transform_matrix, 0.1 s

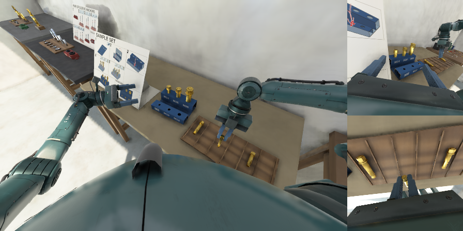R 319 -243 76, -23 19 -96, -63 -78 -1, 14. L 571 105 130, 15 -99 -6, -99 -15 0, 98. Base. Head -9 52. Camera 104 -11 523, 62 -9 -78, -15 -99 0
right matrix: 0.742 -0.631 -0.226 0.319 -0.601 -0.776 0.190 -0.243 -0.295 -0.005 -0.955 0.076; gripper: 0.014
left matrix: 0.008 -0.988 0.151 0.571 -0.057 -0.152 -0.987 0.105 0.998 0.000 -0.058 0.130; gripper: 0.098
base: 0.000 0.000 0.000
head: -0.149 0.900

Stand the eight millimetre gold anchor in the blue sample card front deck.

right matrix: 0.815 -0.567 -0.121 0.346 -0.560 -0.824 0.090 -0.219 -0.151 -0.006 -0.989 0.098; gripper: 0.009
left matrix: 0.009 -0.988 0.151 0.571 -0.057 -0.152 -0.987 0.105 0.998 0.000 -0.058 0.130
head: -0.146 0.898
